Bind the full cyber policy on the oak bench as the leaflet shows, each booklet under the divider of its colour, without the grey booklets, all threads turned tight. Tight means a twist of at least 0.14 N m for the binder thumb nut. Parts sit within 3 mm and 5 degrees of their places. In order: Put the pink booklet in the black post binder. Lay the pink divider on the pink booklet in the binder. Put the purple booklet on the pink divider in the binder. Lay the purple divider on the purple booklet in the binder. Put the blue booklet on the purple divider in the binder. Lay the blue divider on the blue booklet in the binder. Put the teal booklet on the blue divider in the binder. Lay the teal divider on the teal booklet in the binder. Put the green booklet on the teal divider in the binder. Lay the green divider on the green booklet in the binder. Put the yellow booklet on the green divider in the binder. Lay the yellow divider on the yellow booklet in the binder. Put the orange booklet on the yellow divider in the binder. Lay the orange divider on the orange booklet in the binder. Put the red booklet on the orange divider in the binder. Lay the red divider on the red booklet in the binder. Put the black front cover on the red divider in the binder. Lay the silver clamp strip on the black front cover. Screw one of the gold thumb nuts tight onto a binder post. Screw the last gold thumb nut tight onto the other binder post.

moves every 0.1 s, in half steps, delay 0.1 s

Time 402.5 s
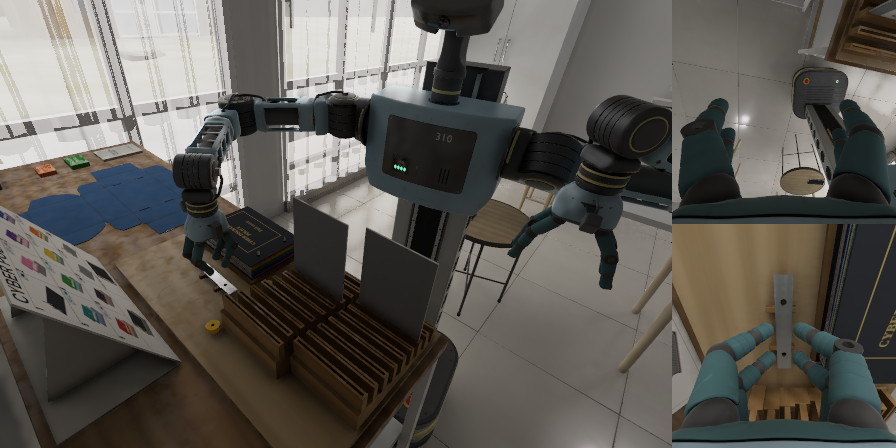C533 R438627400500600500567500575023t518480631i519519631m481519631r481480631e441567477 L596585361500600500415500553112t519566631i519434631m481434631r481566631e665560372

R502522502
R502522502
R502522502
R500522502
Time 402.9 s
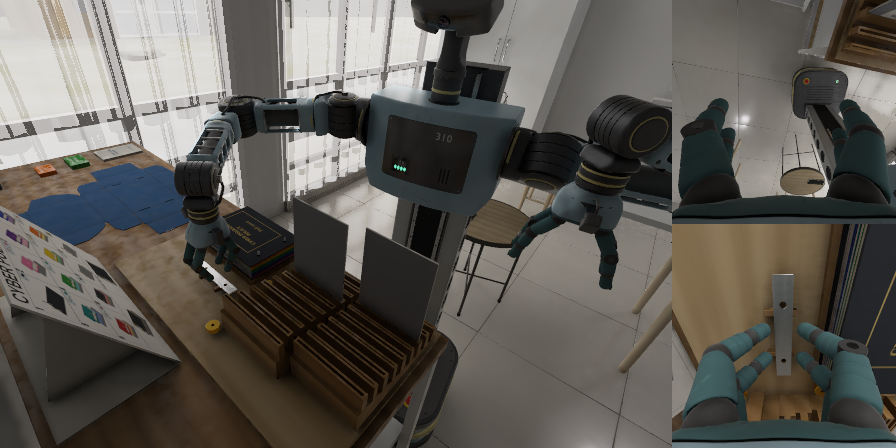C533 R438631400500600500567500575027t518478631i519522631m481522631r481478631e441568476 L596585361500600500415500553112t519566631i519434631m481434631r481566631e665560372

R500518500
R500514500
hold
hold
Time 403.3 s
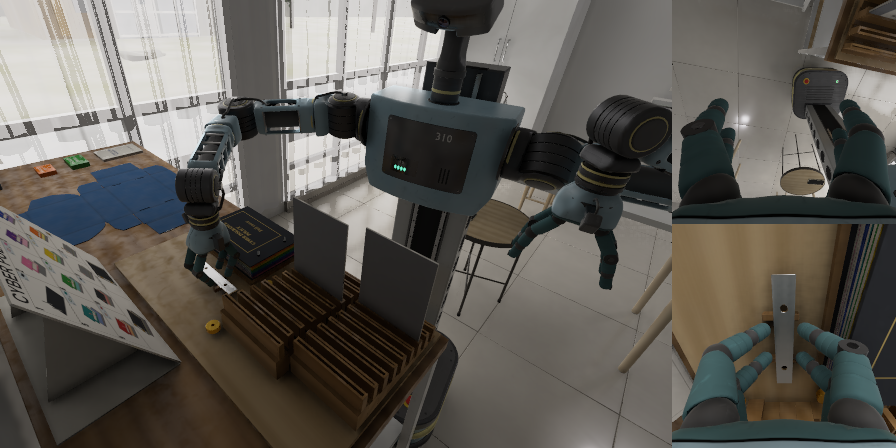C533 R438635400500600500567500574027t518478631i519522631m481522631r481478631e441569476 L596585361500600500415500553112t519566631i519434631m481434631r481566631e665560372

hold
Rt500505500i500495500m500495500r500505500
hold
Rt500505500i500495500m500495500r500505500
Rt500505500i500495500m500495500r500505500
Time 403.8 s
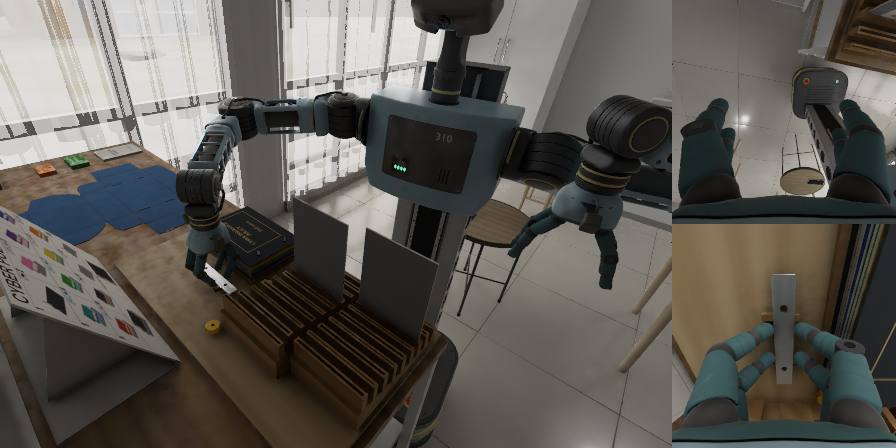C533 R438635400500600500567500575019t518482631i519518631m481518631r481482631e441569476 L596585361500600500415500553112t519566631i519434631m481434631r481566631e665560372

Rt500505500i500495500m500495500r500505500
Rt500501500i500499500m500499500r500505500
Rt500503498i500494498m500495498r500505498
Rt500506497i500491496m500491496r500508496
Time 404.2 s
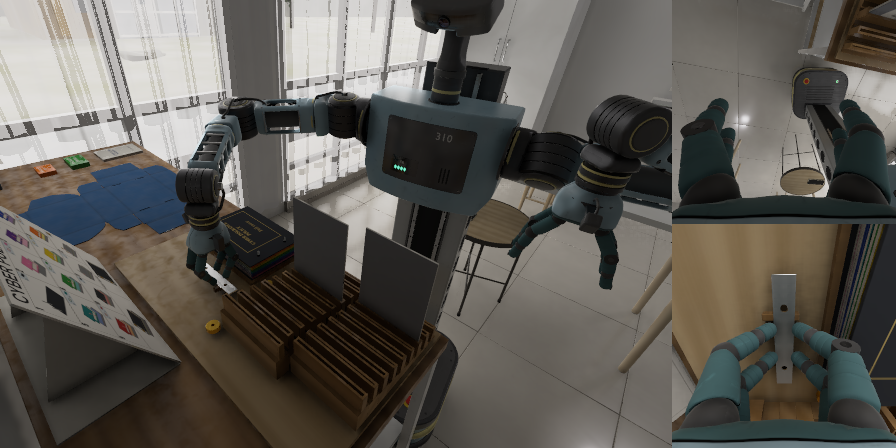C533 R438635400500600500567500575015t518485632i519516632m481516632r481485632e441569476 L596585361500600500415500553112t519566631i519434631m481434631r481566631e665560372

Rr500507497
Ri500492498r500506498
Rt500503499i500494498m500494498r500505498
Rt500504499i500493498m500493498r500507498
Rt500505499i500492497m500492497r500508497
Rt500506498i500491496m500491496r500509496
Ri500489495m500489495r500511495
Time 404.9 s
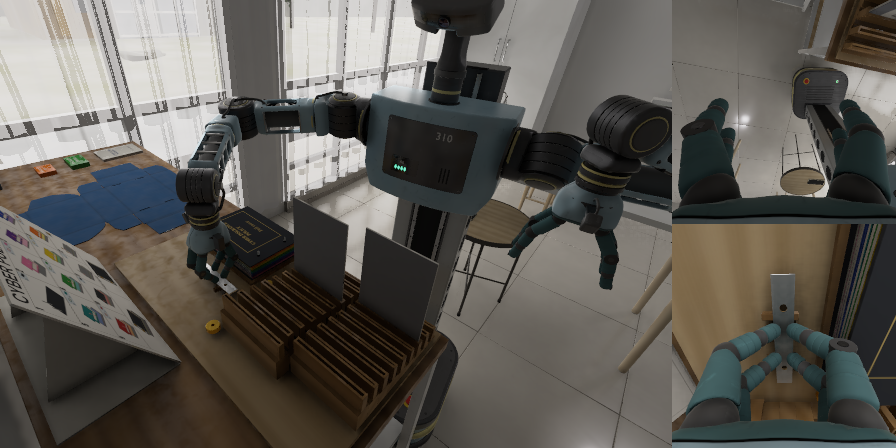C533 R438634400500600500567500575005t518489630i519511630m481511629r481489630e441569476 L596585361500600500415500553112t519566631i519434631m481434631r481566631e665560372

R500498502t500507497i500488495m500488495r500512495
R500494502500498500500t500508497i500487494m500487494r500513494
R500482502500492500500t500509496i500486493m500486493r500514493
R502470502500486500500
R504456504500474500500
R506448506500462500500
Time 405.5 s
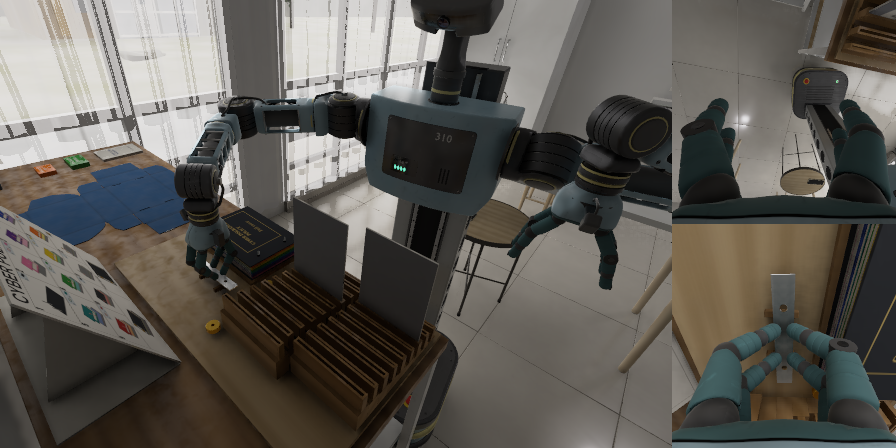C533 R438631400500600500562500578005t518489630i519510630m481511629r481489630e441568476 L596585361500600500415500553112t519566631i519434631m481434631r481566631e665560372

R508444508500450500500
R511444511500442500500
R517448513500438500500
R525458517500438500500
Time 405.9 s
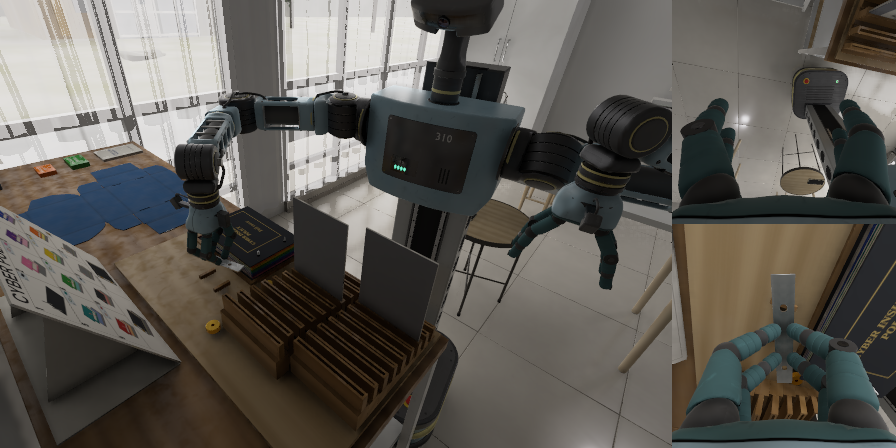C533 R439622401500600500536501593005t518489630i519511630m481511629r481489630e441566478 L596585361500600500415500553112t519566631i519434631m481434631r481566631e665560372

R537474522502438500500
R549486525502438498500
R555494529502438498500
R557498529500438498500
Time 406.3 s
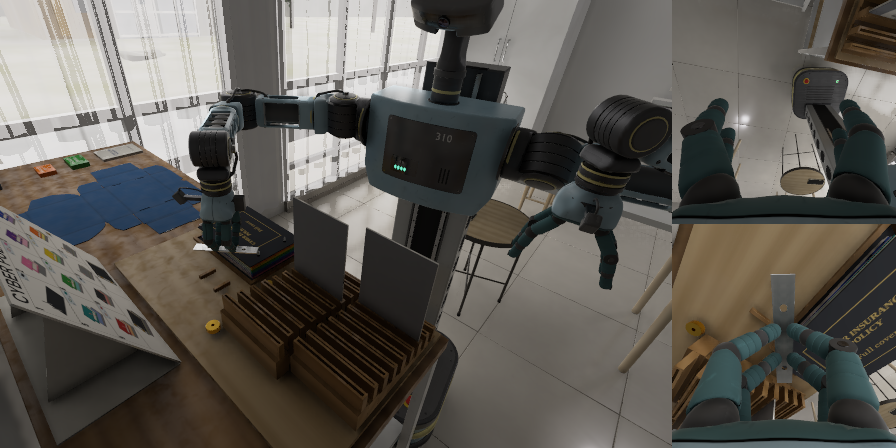C533 R446617405500600500498500600005t518489630i519511630m481511629r481489630e441565481 L596585361500600500415500553112t519566631i519434631m481434631r481566631e665560372

R557498529500438500500
R557498529500438500500
R557496529500436498500
R557498529500438498500e501494512
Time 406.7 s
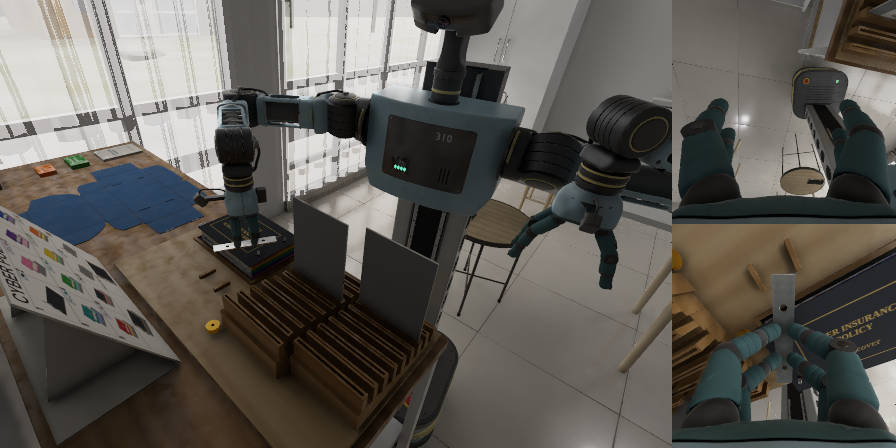C533 R456617410499600500461500592005t518489630i519511630m481511629r481489630e441565485 L596585361500600500415500553112t519566631i519434631m481434631r481566631e665560372

R556502531500442498500e501492514
R552506531500448500500
R543510528502460498500
R529510522502474498500
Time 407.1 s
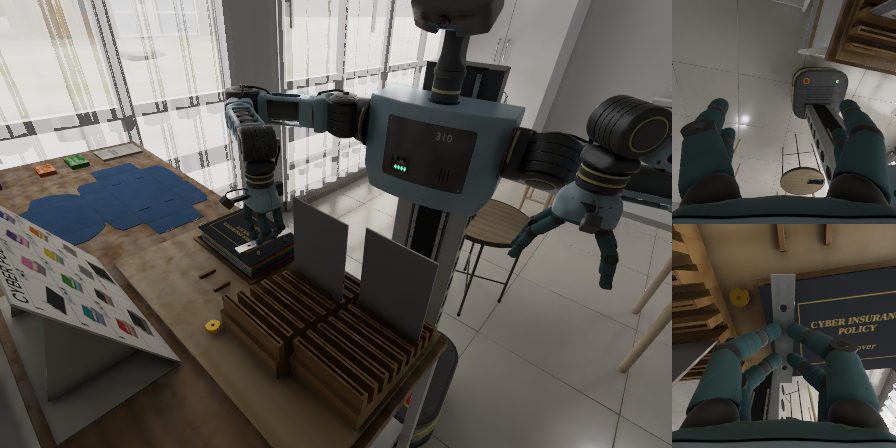C533 R465617415499600499431500573005t518489630i519511630m481511629r481489630e442564488 L596585361500600500415500553112t519566631i519434631m481434631r481566631e665560372

R515508515
R506504508500496500500
hold
hold
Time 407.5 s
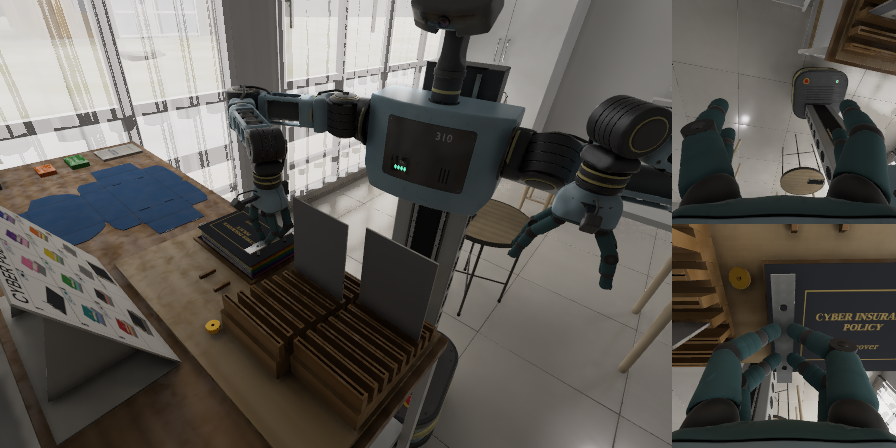C533 R468619417500600500426500567005t518489630i519511630m481511629r481489630e442564489 L596585361500600500415500553112t519566631i519434631m481434631r481566631e665560372

hold
R502504500500500498500
R500510500
R500520500
R500526500
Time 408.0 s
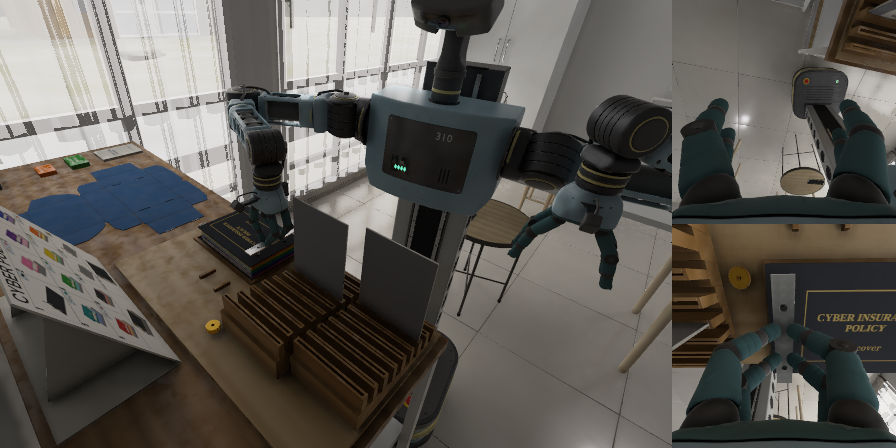C533 R468620417501600500426500567005t518489630i519511630m481511629r481489630e442564489 L596585361500600500415500553112t519566631i519434631m481434631r481566631e665560372

R500526500
R502520500
R502512502
hold
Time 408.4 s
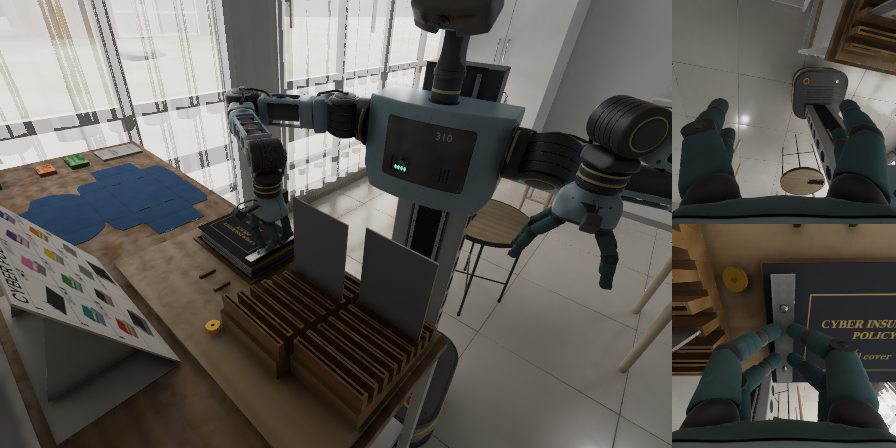C533 R468624417501600500426500567005t518489630i519511630m481511629r481489630e442566489 L596585361500600500415500553112t519566631i519434631m481434631r481566631e665560372

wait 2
Rt500507497i500487494m500487494r500513494
Rt500500499i500496498m500496498r500504498
Rt500493501i500507501m500507501r500493501
Rt500490501i500511501m500510501r500490501
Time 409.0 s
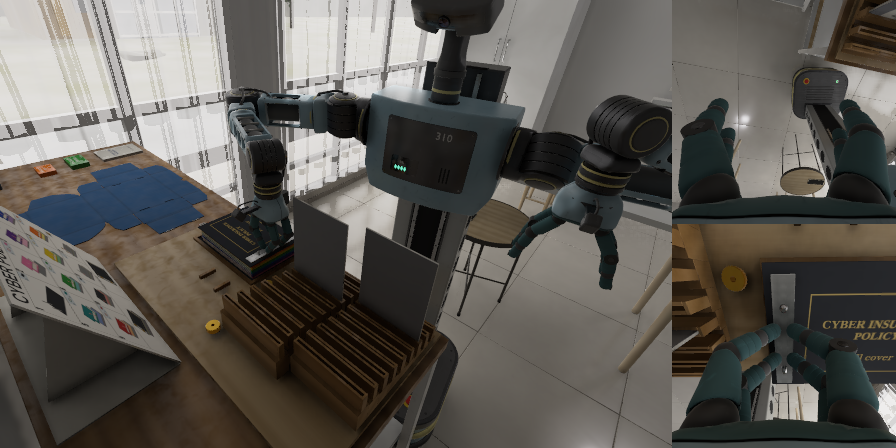C533 R468625417501600500426500567005t518489630i519510630m481511629r481489630e442566489 L596585361500600500415500553112t519566631i519434631m481434631r481566631e665560372

Rt500490502i500512502m500512502r500489502
Ri500507501m500507501r500493501
Rt500498501
Rr500499500
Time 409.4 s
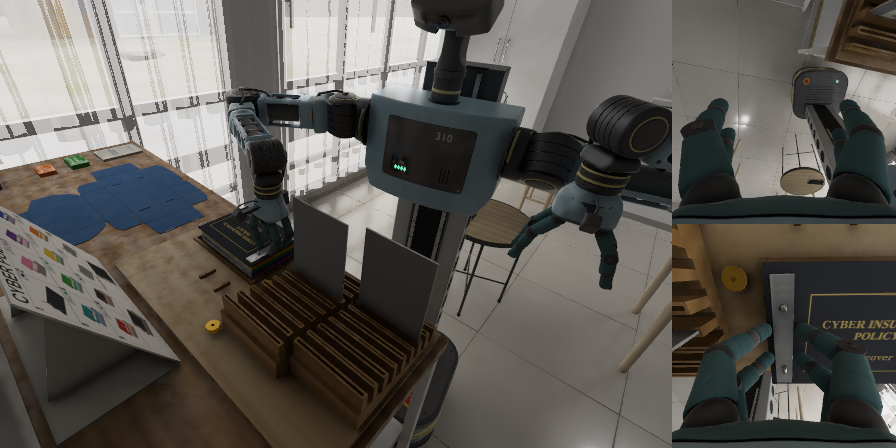C533 R468625417501600500426500567025t518479631i519520631m481520631r481480631e442566489 L596585361500600500415500553112t519566631i519434631m481434631r481566631e665560372

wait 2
R500496502
R500492502
R500476500500498500500
R498456500500494500500
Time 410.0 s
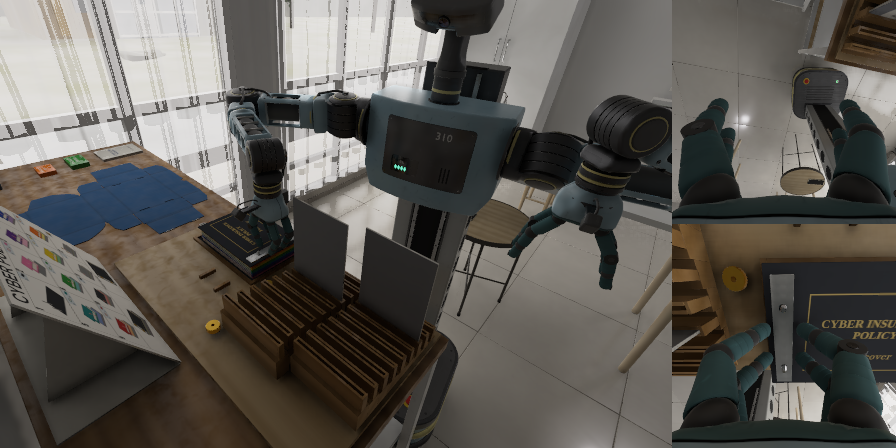C533 R468624417501600500426500567026t518479632i519521631m481521631r481479631e442566489 L596585361500600500415500553112t519566631i519434631m481434631r481566631e665560372

R488444495500480502500
R473446489500460502500
R459460480500436500500
R451480473500414500500
